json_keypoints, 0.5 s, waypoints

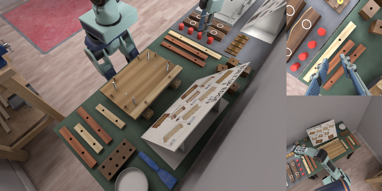R 485 256 140, 1 1 -100, 81 -58 0, 37. Base. Camera 734 -465 706, -35 34 -87, 75 66 -5
{"arm": {"points": [484.7, 254.3, 259.7, 462.1, 272.1, 139.7, 508.6, 238.9, 139.7]}, "base": [0.0, 0.0, 0.000]}

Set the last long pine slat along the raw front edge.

{"arm": {"points": [456.2, 263.9, 226.0, 446.6, 290.9, 106.0, 466.8, 237.5, 106.0]}, "base": [0.0, -0.3, 0.000]}
